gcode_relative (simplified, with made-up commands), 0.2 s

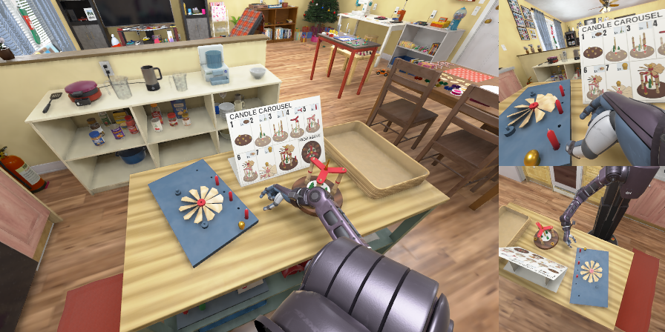R 388 -393 93, 40 64 -66, 85 -53 0, 26, tips 13 13 104, 13 66 105, 5 37 63, -8 33 55, -18 33 50. Base. Head -43 44. Camera 109 -60 690, 52 -49 -70, -69 -73 0

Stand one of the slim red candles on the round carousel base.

G91 G1 X7.0 Y14.9 Z-12.7 A1.7 B-1.2 C1.2 S26.5
M100 (ring) 0.0 0.0 1.2
